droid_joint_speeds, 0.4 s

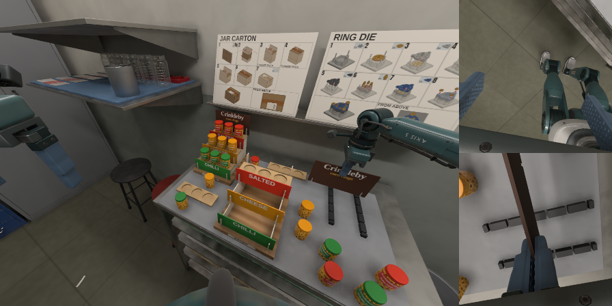R joints 89 61 -92 74 -90 88 -47, 516 -442 175, 0 0 -100, 87 -50 1, 2. L joints 3 125 25 123 -46 91 -139, 296 294 394, 0 0 -100, 0 -100 0, 110. Torso joints 471. Base. Head -2 36. Camera 117 -4 565, 81 -3 -59, -4 -100 0

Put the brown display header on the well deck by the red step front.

[0.21, -0.38, 0.12, 0.16, 0.05, 0.31, 0.53, 1.00, 0.00, 0.00, 0.00, 0.00, 0.00, 0.00, 0.00, 0.00, 0.000, 0.000, 0.000, 0.000, 0.00, 0.00]
